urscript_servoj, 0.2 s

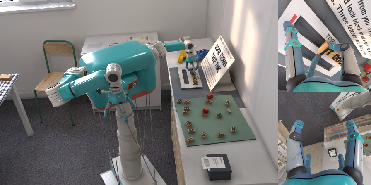R joints 99 53 -60 90 -72 110 154, 445 -183 439, -1 0 -100, 0 100 0, 126, tips 0 -73 123, 72 0 123, 0 72 123, -72 0 123. L joints -61 23 65 91 -109 79 -9, -166 693 67, 15 13 -98, 42 89 18, 35, tips 0 23 123, 89 0 114, 0 -25 124, -90 0 114. Torso joints 546. Base. Camera 1445 -520 1288, -74 33 -58, 46 89 -8
servoj([1.7284, 0.9201, -1.0395, 1.5784, -1.2485, 1.9196, 2.6907]) # right
rq_move(0) # right
set_thumb([0.000, -0.073, 0.123]) # right
set_index([0.072, 0.000, 0.123]) # right
set_middle([0.000, 0.072, 0.123]) # right
set_ring([-0.072, 0.000, 0.123]) # right
servoj([-1.0617, 0.4063, 1.1396, 1.5826, -1.9013, 1.3715, -0.1577]) # left
rq_move(185) # left
set_thumb([0.000, 0.023, 0.123]) # left
set_index([0.089, 0.000, 0.114]) # left
set_middle([0.000, -0.025, 0.124]) # left
set_ring([-0.090, 0.000, 0.114]) # left
set_torso([0.546])
set_base([0.000, 0.000, 0.0000])

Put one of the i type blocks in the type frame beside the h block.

servoj([1.7256, 0.9206, -1.0403, 1.5817, -1.2500, 1.9171, 2.6916]) # right
servoj([-1.0288, 0.4035, 1.1697, 1.5369, -1.9259, 1.3925, -0.2463]) # left
rq_move(215) # left
set_thumb([0.000, 0.020, 0.122]) # left
set_index([0.093, 0.000, 0.111]) # left
set_middle([0.000, -0.021, 0.123]) # left
set_ring([-0.093, 0.000, 0.111]) # left
set_torso([0.547])
set_base([0.000, 0.000, 0.0004])
